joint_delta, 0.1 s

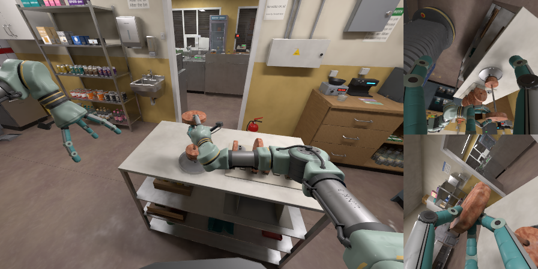R joints 78 20 -96 97 4 -79 -63, 708 -2 303, 98 21 3, 5 -8 -100, 16, tips 0 -24 146, -1 9 144, -11 9 142. L joints 109 53 -98 70 -99 115 22, 545 352 332, -1 -38 -93, 76 60 -25, 142, tips 0 82 147, 71 -41 147, -71 -41 147. Torso joints 436. Base. Camera 116 -2 649, 82 -4 -57, -5 -100 0

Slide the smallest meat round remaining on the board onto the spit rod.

R473492478471458510526511t500535479i472474465m528481475 L500500500501500500500500 B500500500
